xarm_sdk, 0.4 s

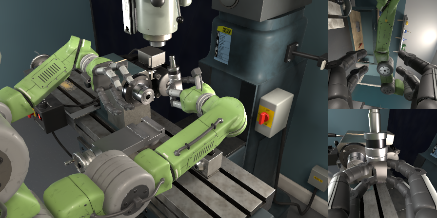R 654 55 218, 29 94 -20, 96 -27 12, 17, tips 17 -20 145, 18 13 145, -18 13 145, -18 -15 146. L 446 35 280, -5 -99 -14, 0 -14 99, 57, tips 18 37 147, 18 -37 147, -18 -37 147, -18 37 147. Camera 80 -535 685, 55 63 -55, 75 -66 -1
right.set_servo_cartesian([654.0, 54.7, 217.5, 149.3, -76.5, 104.3])
right.set_gripper_position(112)
right.move_thumb(17.2, -19.8, 145.4)
right.move_index(18.4, 12.7, 145.5)
right.move_middle(-18.4, 13.1, 145.2)
right.move_ring(-18.4, -14.6, 145.9)
left.set_servo_cartesian([445.9, 34.8, 280.0, 98.0, 0.3, -3.0])
left.set_gripper_position(387)
left.move_thumb(18.4, 36.9, 146.6)
left.move_index(18.4, -36.5, 146.6)
left.move_middle(-18.4, -36.5, 146.6)
left.move_ring(-18.4, 36.9, 146.8)

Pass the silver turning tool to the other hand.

right.set_servo_cartesian([608.6, -19.4, 235.1, 102.4, -59.5, 153.8])
right.set_gripper_position(14)
right.move_thumb(18.1, 7.3, 131.9)
right.move_index(18.4, -24.6, 121.4)
right.move_middle(-18.4, -25.6, 120.2)
right.move_ring(-18.4, 25.3, 120.1)
left.set_servo_cartesian([445.5, 34.9, 280.2, 98.0, 0.3, -3.0])
left.set_gripper_position(392)
left.move_thumb(18.4, 36.8, 146.6)
left.move_index(18.4, -36.7, 146.9)
left.move_middle(-18.4, -36.7, 146.9)
left.move_ring(-18.4, 36.7, 146.9)
